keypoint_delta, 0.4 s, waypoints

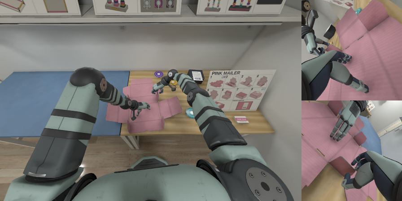R 50 624 496, 0 100 0, -100 0 -9, 17, tips 13 17 90, 14 58 91, 5 36 63, -8 34 55. L -54 655 353, 1 100 0, -85 1 -53, 81, tips 13 11 103, 17 -89 104, 3 -89 105, -10 -90 102. Base. Head -6 55. Camera 674, 0 82 57, 100 0 0

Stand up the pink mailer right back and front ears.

R500506499491501500510501501t501506500i501492500m500499499r500500500 L500507500499500499499500499t500500500i500500500m500500500r500501500 B500500500
